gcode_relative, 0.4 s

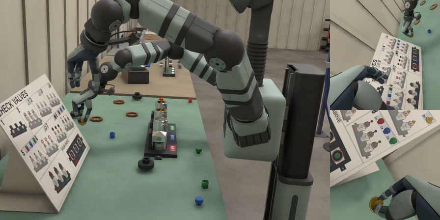R 645 -60 85, 1 -1 -100, 92 39 0, 3, tips 13 27 104, 14 47 106, 6 37 56, -8 35 50. L 504 347 315, -1 0 -100, -82 57 1, 66, tips 13 0 105, 20 -79 106, 5 -78 106, -8 -34 55. Base. Camera 216 1253 547, 9 -95 -29, -99 -11 5

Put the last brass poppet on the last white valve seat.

T1 G91 G1 X-9.0 Y-12.7 Z8.8 A0.0 B0.0 C0.0 S0.0
T2 G91 G1 X0.4 Y0.4 Z-0.3 A0.0 B0.0 C0.0 S65.9
